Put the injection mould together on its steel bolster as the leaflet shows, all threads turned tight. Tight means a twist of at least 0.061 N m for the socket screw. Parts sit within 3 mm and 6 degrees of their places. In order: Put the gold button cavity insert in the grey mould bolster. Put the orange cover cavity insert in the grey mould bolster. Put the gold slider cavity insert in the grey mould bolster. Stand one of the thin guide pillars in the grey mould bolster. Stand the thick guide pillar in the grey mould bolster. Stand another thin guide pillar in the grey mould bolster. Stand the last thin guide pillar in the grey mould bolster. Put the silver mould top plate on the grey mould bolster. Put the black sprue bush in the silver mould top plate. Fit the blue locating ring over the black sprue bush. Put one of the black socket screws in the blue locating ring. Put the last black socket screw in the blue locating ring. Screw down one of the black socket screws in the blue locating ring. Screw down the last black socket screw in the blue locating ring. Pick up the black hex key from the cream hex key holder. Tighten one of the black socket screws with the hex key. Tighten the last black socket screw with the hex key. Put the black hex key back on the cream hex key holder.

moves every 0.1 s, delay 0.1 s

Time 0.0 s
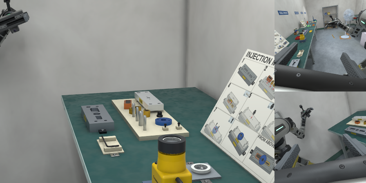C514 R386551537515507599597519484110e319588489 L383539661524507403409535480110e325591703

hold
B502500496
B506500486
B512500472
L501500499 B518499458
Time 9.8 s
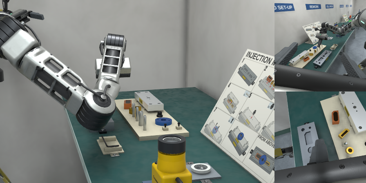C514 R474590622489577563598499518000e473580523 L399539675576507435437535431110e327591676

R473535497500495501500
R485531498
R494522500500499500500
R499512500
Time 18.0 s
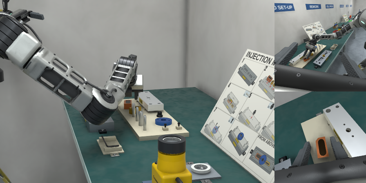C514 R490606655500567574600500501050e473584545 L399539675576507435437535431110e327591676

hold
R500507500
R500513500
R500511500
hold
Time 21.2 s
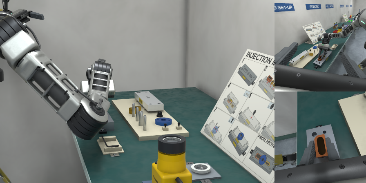C514 R461607633482567572597500524028e467587523 L399539675576507435437535431110e327591676

R500505500
R500505500
hold
hold
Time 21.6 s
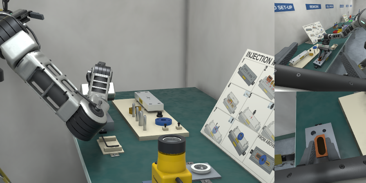C514 R461609633482567572597500525028e467587523 L399539675576507435437535431110e327591676

R500501500500500500510
hold
hold
hold
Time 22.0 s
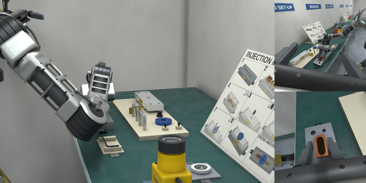C514 R461609633482567572597500524038e467587523 L399539675576507435437535431110e327591676

R500498500500498500500
R502491500498494499500
R506487500495488498500
R512490499490475495500
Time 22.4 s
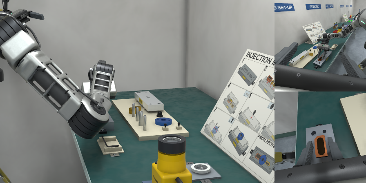C514 R461607633478569569595500530038e468586524 L399539675576507435437535431110e327591676

R517494499487464493503
R520496499487459491500
R522498498488458488500
R524499497490458486500
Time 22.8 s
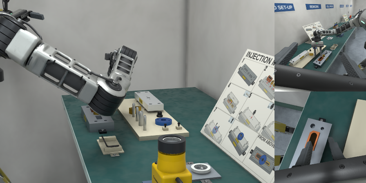C514 R469605632458582538567500574041e479576539 L399539675576507435437535431110e327591676

R526500498492458484500
R527501499495458483500
R528502500497458483500
R529503501500459482500
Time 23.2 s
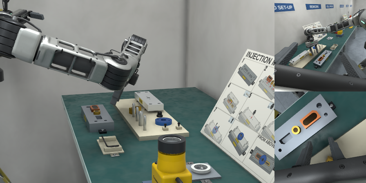C514 R480605632466594504510499599041e483563558 L399539675576507435437535431110e327591676

R529503503503459482500
R529503504505460484500
R526504505506463486500
R519506504505472490500
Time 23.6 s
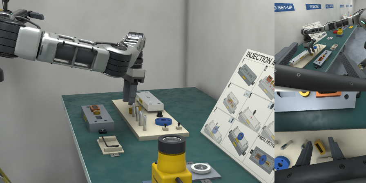C514 R492606633491600496452500588041e483556565 L399539675576507435437535431110e327591676

R512506502504481494500
R506503501503491497500e500505495
hold
hold
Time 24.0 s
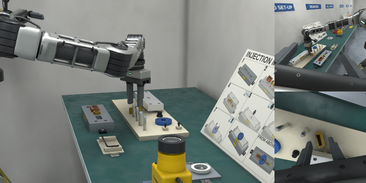C514 R497608634500600500433500574041e484555563 L399539675576507435437535431110e327591676

R500508500
R500514500
R499511500
R499504500500500500460
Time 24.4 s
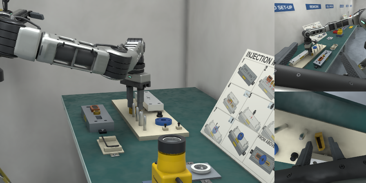C514 R497612634500600500433500574041e483557563 L399539675576507435437535431110e327591676

hold
hold
hold
R500498500500501500500
R499490498500504500500
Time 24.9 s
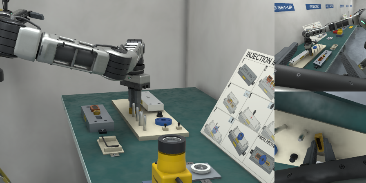C514 R497612634500600500433500574017e483558563 L399539675576507435437535431110e327591676

R496480496500509500500
R489474491500522500500
R482473485500534500500
R479479482500541500500
